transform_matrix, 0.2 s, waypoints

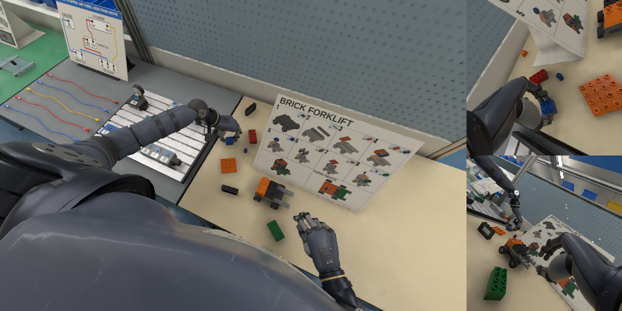R 265 -120 906, 55 38 -75, 61 43 66, 16, tips 15 31 124, 24 63 125, 6 63 126, -9 40 66, -21 39 60. L 497 224 822, 0 0 -100, -62 78 0, 27, tips 14 -23 124, 24 -64 126, 6 -66 125, -9 -40 59, -21 -39 54. Base. Head 25 62. Camera 108 27 1493, 43 20 -88, 42 -91 0
right matrix: -0.572 0.611 0.548 0.265 0.821 0.430 0.376 -0.120 -0.006 0.664 -0.747 0.906; gripper: 0.016; thumb: 0.015 0.031 0.124; index: 0.024 0.063 0.125; middle: 0.006 0.063 0.126; ring: -0.009 0.040 0.066; little: -0.021 0.039 0.060
left matrix: -0.784 -0.620 0.001 0.497 -0.620 0.784 0.001 0.224 -0.001 0.000 -1.000 0.822; gripper: 0.027; thumb: 0.014 -0.023 0.124; index: 0.024 -0.064 0.126; middle: 0.006 -0.066 0.125; ring: -0.009 -0.040 0.059; little: -0.021 -0.039 0.054
base: 0.000 0.000 0.000
head: 0.436 1.083

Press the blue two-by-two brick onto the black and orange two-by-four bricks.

right thumb: 0.015 0.031 0.125; index: 0.024 0.062 0.125
left matrix: -0.784 -0.620 0.001 0.497 -0.620 0.784 0.001 0.224 -0.002 0.000 -1.000 0.822; gripper: 0.012; thumb: 0.016 -0.037 0.122; index: 0.022 -0.055 0.124; middle: 0.006 -0.062 0.124; ring: -0.010 -0.040 0.058; little: -0.021 -0.040 0.052
head: 0.434 1.082
